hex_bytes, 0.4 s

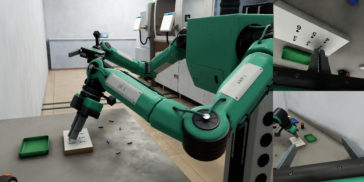R -241 116 1089, -31 11 -94, -93 -24 28, 110. L -193 305 689, -40 86 -31, 60 -1 -80, 4. Camera 350, 0 24 97, 100 0 0

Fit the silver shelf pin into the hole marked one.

80080080080080080000080D806825800800800FEF
